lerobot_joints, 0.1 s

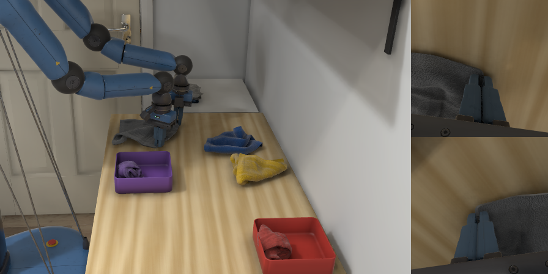R joints -24 23 62 3 -87 -37, 518 -9 797, -5 3 -100, -87 50 6, 4. L joints -5 33 47 0 -83 -93, 595 173 796, -7 1 -100, 99 -14 -7, 6. Torso joints 737. Base. Camera 453 -1630 1590, 13 89 -43, 99 -12 3
{"right_j1.pos": -23.9, "right_j2.pos": 23.5, "right_j3.pos": 61.9, "right_j4.pos": 2.9, "right_j5.pos": -87.4, "right_j6.pos": -36.5, "right_grip.pos": 5, "left_j1.pos": -4.9, "left_j2.pos": 32.6, "left_j3.pos": 46.6, "left_j4.pos": -0.4, "left_j5.pos": -83.1, "left_j6.pos": -93.0, "left_grip.pos": 7, "t1.pos": 736.5, "forward.pos": 0.0, "left.pos": 0.0, "turn_left.pos": 0.0}

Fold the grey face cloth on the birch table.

{"right_j1.pos": -24.1, "right_j2.pos": 23.3, "right_j3.pos": 62.1, "right_j4.pos": 2.9, "right_j5.pos": -87.4, "right_j6.pos": -36.3, "right_grip.pos": 7, "left_j1.pos": -4.9, "left_j2.pos": 32.2, "left_j3.pos": 47.2, "left_j4.pos": -0.4, "left_j5.pos": -83.3, "left_j6.pos": -93.0, "left_grip.pos": 8, "t1.pos": 736.5, "forward.pos": 0.0, "left.pos": -0.2, "turn_left.pos": 0.0}
